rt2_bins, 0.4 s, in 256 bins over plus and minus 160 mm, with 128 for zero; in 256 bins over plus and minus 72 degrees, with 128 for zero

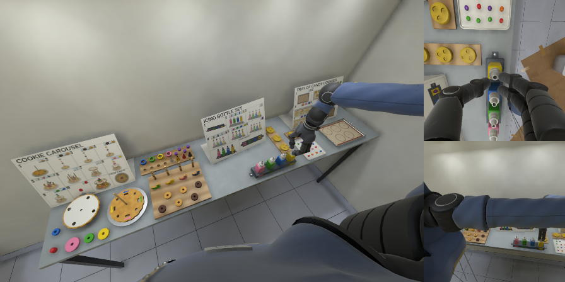R 558 -617 136, 1 1 -100, -100 -7 -1, 15, tips 0 -19 177, 15 18 178, -15 18 178. Base. Head -15 50. Camera 138 -22 884, 61 -16 -77, -26 -97 0

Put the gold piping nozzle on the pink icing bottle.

0 142 181 172 128 128 130 231 128 128 128 128 128 128 128 128 128 128 128 128 128 128
